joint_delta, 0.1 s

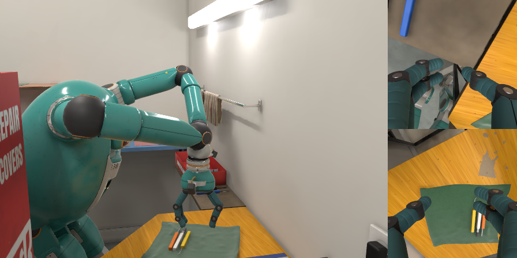R joints 89 93 -75 114 -86 75 51, 442 -359 850, -1 0 -100, -99 16 1, 61, tips 0 -39 145, 12 39 147, -12 38 147. L joints 126 51 -122 112 -87 50 24, 452 138 781, 4 5 -100, 55 -84 -2, 26, tips 0 22 145, 12 -21 147, -12 -21 147. Torso joints 413. Base. Camera 450 -1302 1276, -2 98 -18, 100 2 0

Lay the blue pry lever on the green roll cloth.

R500500500500500500500501t500500500i500500500m500500501 L485557490500499494398501t500500500i500500500m500500500 B500500500
